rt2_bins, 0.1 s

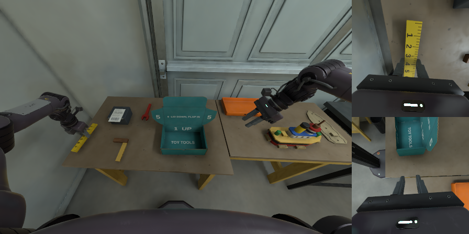R 484 -339 227, 0 50 -87, 100 -1 0, 30. L 526 562 40, 1 0 -100, -17 -98 0, 31. Base. Head 0 49. Camera 135 1 663, 66 0 -76, 0 -100 0

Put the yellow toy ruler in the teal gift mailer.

0 128 128 128 128 128 128 186 127 126 148 128 130 126 202 128 128 128 128 128
